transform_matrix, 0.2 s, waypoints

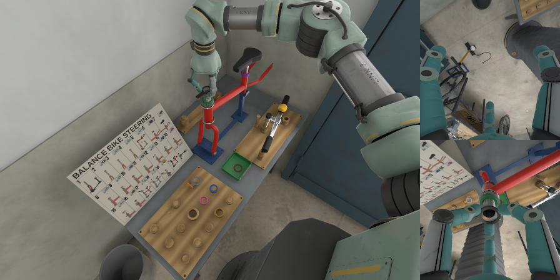R 588 -405 384, 0 0 -100, -86 -50 0, 31, tips 0 -24 146, 21 11 145, -20 11 146. L 408 349 594, 0 0 -100, 0 -100 0, 142, tips 0 82 147, 71 -41 147, -71 -41 147. Base. Camera 246 47 897, 34 -45 -82, -82 -57 -3
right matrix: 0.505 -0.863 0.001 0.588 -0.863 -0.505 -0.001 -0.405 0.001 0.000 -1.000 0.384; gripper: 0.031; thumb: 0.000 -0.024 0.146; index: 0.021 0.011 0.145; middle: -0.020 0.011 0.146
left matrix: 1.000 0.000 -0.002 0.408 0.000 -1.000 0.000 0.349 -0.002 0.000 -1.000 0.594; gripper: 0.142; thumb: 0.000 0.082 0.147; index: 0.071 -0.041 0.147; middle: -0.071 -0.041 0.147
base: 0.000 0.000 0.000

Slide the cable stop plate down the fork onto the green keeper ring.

right matrix: 0.574 -0.819 0.000 0.588 -0.819 -0.574 -0.001 -0.404 0.001 0.001 -1.000 0.376; gripper: 0.016; thumb: 0.000 -0.009 0.139; index: 0.003 -0.001 0.136; middle: -0.003 -0.001 0.137
left matrix: 1.000 0.000 -0.001 0.408 0.000 -1.000 0.001 0.349 -0.001 -0.001 -1.000 0.594
